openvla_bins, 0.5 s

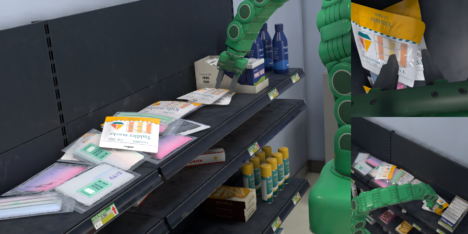R 178 -106 2021, -25 88 41, 89 37 -25, 42. Camera 521, -10 -96 -27

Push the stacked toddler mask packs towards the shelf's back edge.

133 123 125 128 128 128 115
